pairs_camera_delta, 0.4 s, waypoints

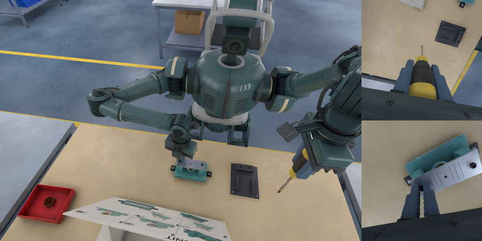R 1 155 821, 0 67 74, 91 31 -28, 8. L 267 102 460, 1 67 74, 13 -74 66, 29. Base. Camera 790, -1 -67 -74

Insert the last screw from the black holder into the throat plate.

R: position x=+1 y=+2 z=-1 rotation rx=-0.2 ry=+34.4 rz=+37.5 grip=-3 | L: position x=+0 y=+0 z=-1 rotation rx=-0.1 ry=-0.1 rz=-0.1 grip=-29 | base forward=+1 left=+0 turn_left=+0.0
